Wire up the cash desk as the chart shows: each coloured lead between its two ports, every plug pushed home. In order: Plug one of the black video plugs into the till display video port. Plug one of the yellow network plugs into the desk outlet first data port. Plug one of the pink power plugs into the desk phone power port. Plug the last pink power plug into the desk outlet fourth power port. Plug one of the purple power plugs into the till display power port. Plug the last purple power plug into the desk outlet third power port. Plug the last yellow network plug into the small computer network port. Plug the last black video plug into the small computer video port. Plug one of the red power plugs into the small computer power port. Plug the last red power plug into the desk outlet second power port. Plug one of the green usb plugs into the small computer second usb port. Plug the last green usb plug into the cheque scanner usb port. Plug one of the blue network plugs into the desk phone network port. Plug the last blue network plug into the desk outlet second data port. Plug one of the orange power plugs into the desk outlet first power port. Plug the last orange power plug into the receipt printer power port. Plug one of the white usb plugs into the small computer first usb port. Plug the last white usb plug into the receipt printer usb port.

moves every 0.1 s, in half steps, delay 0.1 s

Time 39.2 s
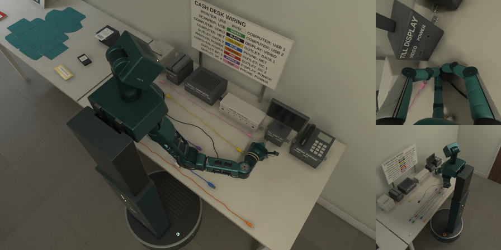C557 R594812410546567559458574448010t500494645i515509650m484509651e496779381

R500514500i483490490
R500506500t500495502i488493494m513493493
R500502500t500486505i499500499m501499498
Rt500481507i507504502m493504501
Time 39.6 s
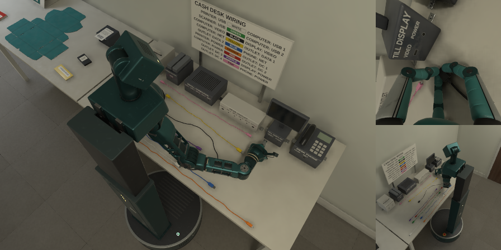C557 R594815410546567559458574447013t500491646i515509651m484509651e496779381

Rt500485505i508505502m492504502
Ri508505502m492504502
Ri508504502m493504502
R500504500500500500500t500499500
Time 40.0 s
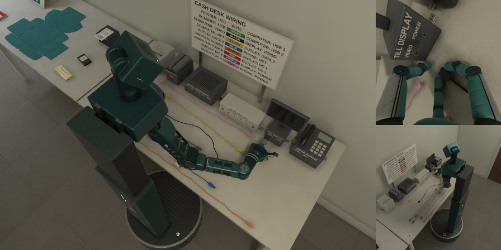C557 R594814410546567559459574448033t500474652i521512652m479512652e496779381

Ri506504501m494503501
hold
Rm495503502
Ri505503502
hold
R498504502
R498496502
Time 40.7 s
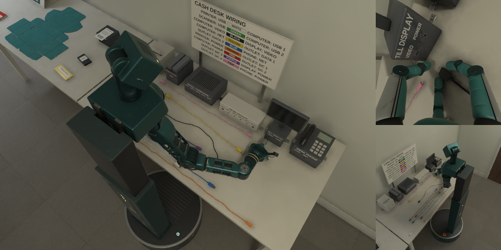C557 R594814410546567559459575448037t500474652i524514652m477513652e496779381

R498484500t500501500i501500501m499500501
R489466491t500503499i496498499m505497498
R478450481t500508497i487493495m513492495
R467438474t500514495i481489491m520489491
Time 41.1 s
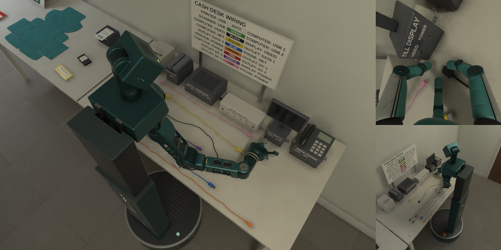C557 R593811409546567559459574447038t500475652i525514653m476514653e495780381

R462430469t500500501i499499500m501500500
R460426467t500493503i507504504m492505504
R462428467
R467440472
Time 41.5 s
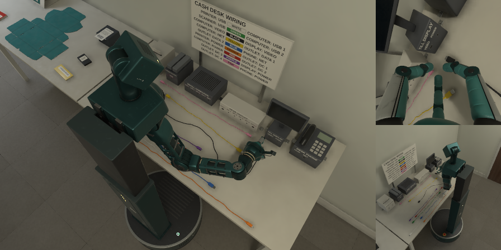C557 R585796403546567558459574448023t500479651i517510651m484509650e489782380

R474454481
R487474490
hold
hold
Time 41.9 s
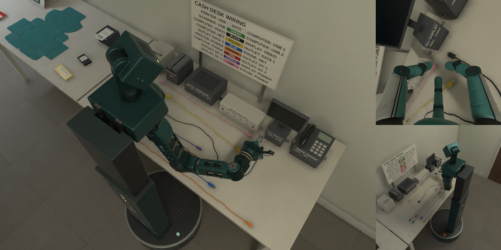C557 R580786398546567558459574448033t500475653i521512653m478512653e488782379

hold
R500500500
hold
R500510500e500510500
R500524500e500526500
R500534500e500536500
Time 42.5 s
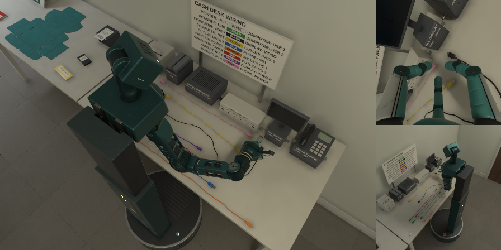C557 R580787398546567559459574448033t500475653i521512653m478512653e488783378

R500530500e500532500
R500518500e500518500
hold
hold
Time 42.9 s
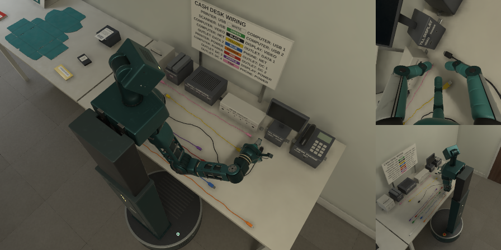C557 R580793398546567559459574448033t500475653i521512653m478512653e488789378

R500522500
R500542500
R500534500
hold
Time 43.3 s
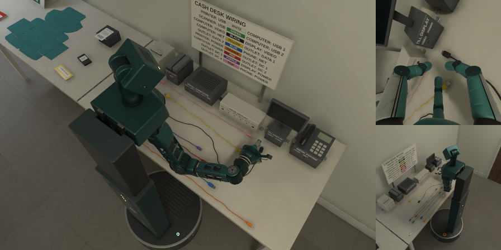C557 R580796398546567559459574448033t500475653i521512653m478513653e487789379

hold
R498500500
hold
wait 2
R521512513500490500500
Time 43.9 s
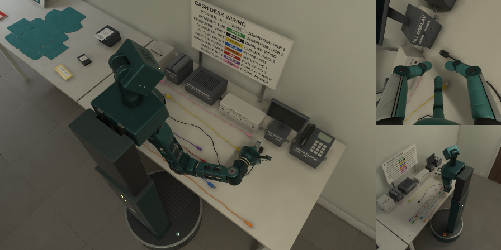C557 R580799398546567559459574448033t500475653i521512653m478513653e487789379

R541526525500482500500
R556540535500474500500
R555548539500474500500
R541550529500482500500
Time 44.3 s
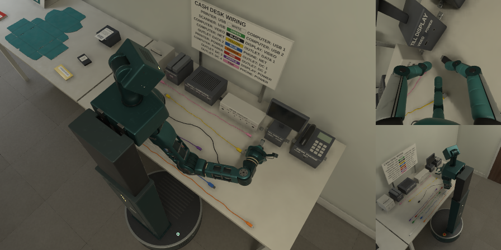C557 R587804403539567564465574443033t500475653i521512653m478513653e496786377

R518550516
R503536506
R500520502
R500510500
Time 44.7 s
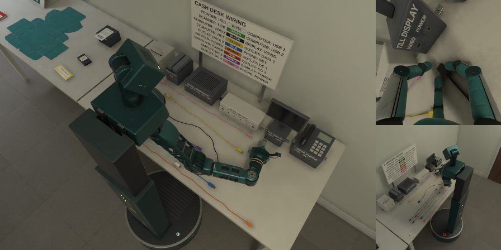C557 R592814408533567567470574441033t500475653i521512653m478513653e504781377

R500506500t500503500i497498500m503498500
R500506500t500509500i493496500m508496500
R500508500t500512500i490494500m510494500
R500508500t500505500i497498500m503498500
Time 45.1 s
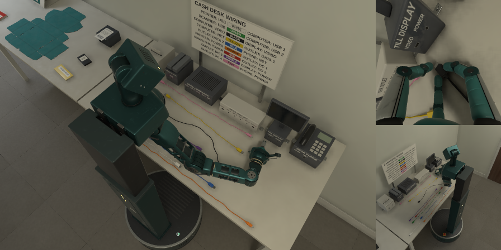C557 R592815407534567566470575441022t500481653i517510653m483510653e504781377

Rt500501497i495497496m505497496
R500510500t500505495i488493492m512493492
Rt500512492i480489487m520489487
hold
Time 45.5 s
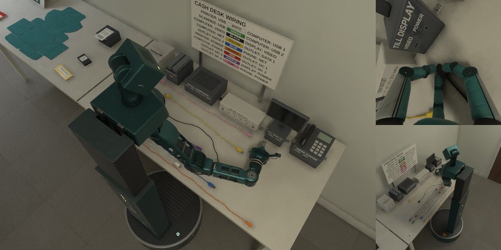C557 R592815407534567567470575441015t500488649i516509651m484509652e505781377

Rt500503499i484491491m516491491
Rt500499501i483490490m517490490
Rt500499501i482489489m518489489
Rt500501500i481489489m519489489
Rt500501499
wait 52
R498500500
R498490502
